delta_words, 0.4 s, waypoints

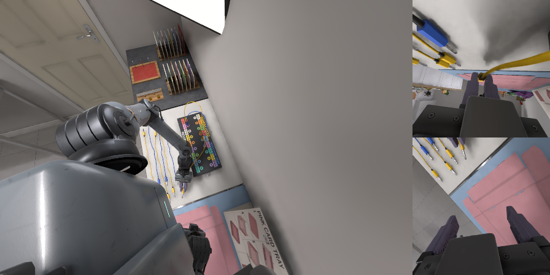R -85 766 -159, -27 96 5, 95 28 -17, 94. L -145 945 28, -8 66 -74, 99 -3 -13, 15. Head 64 68. Camera 994, 0 93 37, 100 0 0

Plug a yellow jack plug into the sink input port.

R right 0 L left 2 up 52 away 21 tipaway 19 cw 9 tipright 14 close 15
